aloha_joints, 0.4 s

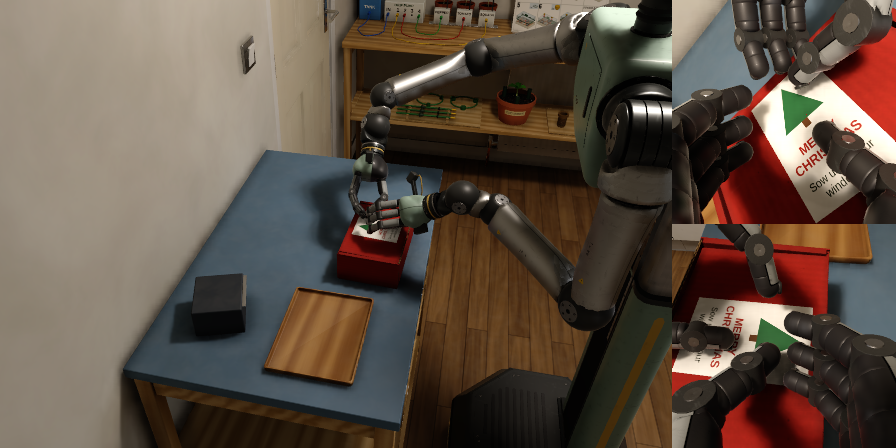R joints 60 37 -78 76 -52 24 116, 566 -50 112, -5 79 -62, 99 12 7, 4, tips 0 -12 145, 23 10 147, 0 10 146, -23 5 145. L joints -1 8 -50 111 45 -48 38, 524 -8 110, 81 -17 -56, -53 -63 -57, 42, tips 0 30 144, 23 -30 146, 0 -30 147, -23 -30 147. Torso joints 856. Base. Camera 363 1121 977, 19 -77 -61, -97 -23 -1
[-0.019, 0.132, -0.879, 1.941, 0.784, -0.833, 0.658, 0.33, 0.000, 0.030, 0.144, 0.023, -0.030, 0.146, 0.000, -0.030, 0.147, -0.023, -0.030, 0.147, 1.051, 0.643, -1.354, 1.319, -0.905, 0.426, 2.025, 0.03, 0.000, -0.012, 0.145, 0.023, 0.010, 0.147, 0.000, 0.010, 0.146, -0.023, 0.005, 0.145, 0.856, 0.000, 0.000, 0.000]

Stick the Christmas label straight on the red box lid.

[-0.058, 0.083, -0.965, 1.935, 0.923, -0.776, 0.549, 0.43, 0.000, 0.042, 0.146, 0.023, -0.030, 0.146, 0.000, -0.030, 0.147, -0.023, -0.030, 0.146, 1.047, 0.640, -1.359, 1.311, -0.906, 0.426, 2.023, 0.03, 0.000, -0.011, 0.145, 0.023, 0.009, 0.147, 0.000, 0.010, 0.146, -0.023, 0.011, 0.147, 0.855, 0.000, 0.000, 0.000]
